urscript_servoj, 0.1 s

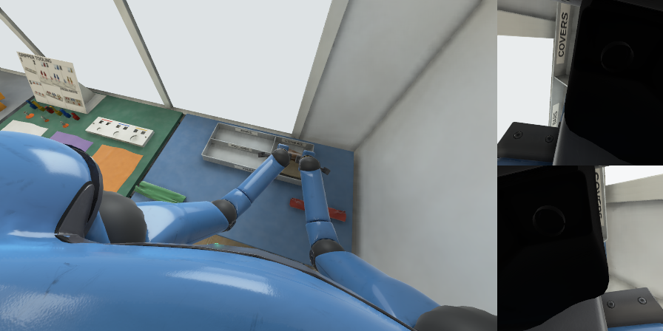R joints -15 15 75 -14 -50 -70, 663 -97 112, 67 0 -74, 74 0 67, 6. L joints -25 20 68 -21 -51 -58, 664 18 112, 67 0 -74, -74 0 -67, 7. Torso joints 808. Base. Camera 95 20 897, 49 15 -86, 29 -96 0
servoj([-0.2686, 0.2642, 1.3155, -0.2377, -0.8717, -1.2187]) # right
rq_move(238) # right
servoj([-0.4277, 0.3512, 1.1904, -0.3701, -0.8823, -1.0038]) # left
rq_move(236) # left
set_torso([0.808])
set_base([0.000, 0.000, 0.0000])

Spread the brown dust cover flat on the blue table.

servoj([-0.2623, 0.2802, 1.3399, -0.2273, -0.8929, -1.2335]) # right
rq_move(249) # right
servoj([-0.4209, 0.3647, 1.2138, -0.3671, -0.8985, -1.0207]) # left
rq_move(239) # left
